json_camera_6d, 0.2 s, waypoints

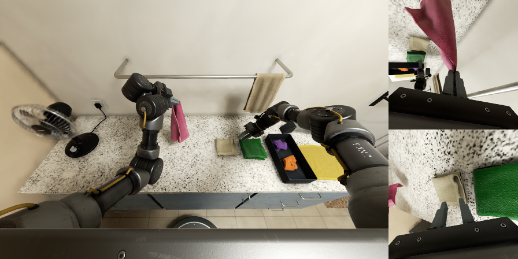R 307 54 832, -52 56 64, 85 32 41, 28. L -87 -130 612, 49 3 87, -32 -92 22, 3. Base. Head 0 50. Camera 1040, 0 -64 -77
{"right": {"position": [0.307, 0.054, 0.832], "rotation": [-0.024, -0.765, 0.643, 0.851, 0.322, 0.414], "gripper": 0.028}, "left": {"position": [-0.087, -0.130, 0.612], "rotation": [-0.809, 0.384, 0.445, -0.318, -0.923, 0.217], "gripper": 0.003}, "base": [0.000, 0.000, 0.000], "head": [0.001, 0.873]}

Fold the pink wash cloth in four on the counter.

{"right": {"position": [0.307, 0.054, 0.832], "rotation": [-0.024, -0.765, 0.643, 0.851, 0.322, 0.414], "gripper": 0.028}, "left": {"position": [-0.087, -0.130, 0.611], "rotation": [-0.809, 0.384, 0.445, -0.318, -0.923, 0.218], "gripper": 0.002}, "base": [0.000, 0.000, 0.000], "head": [0.003, 0.873]}
